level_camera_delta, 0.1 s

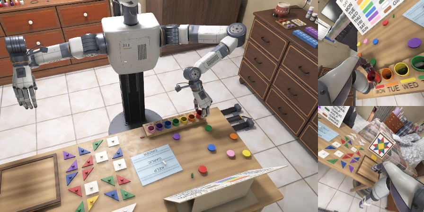R -531 747 798, 0 100 0, 27 0 -96, 96, tips 15 -12 123, 21 106 124, 4 106 125, -13 107 122, -28 104 102. L 230 964 914, 5 99 10, -56 -6 82, 28, tips 15 -25 124, 23 -68 125, 6 -68 125, -10 -42 56, -22 -42 51. Base. Camera 1025, 1 71 71, 100 -1 0

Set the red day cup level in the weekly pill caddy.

R500500500500500500500 L502499504489503505485t502478493i499510497m500510497r500500500l501500500 B500500500
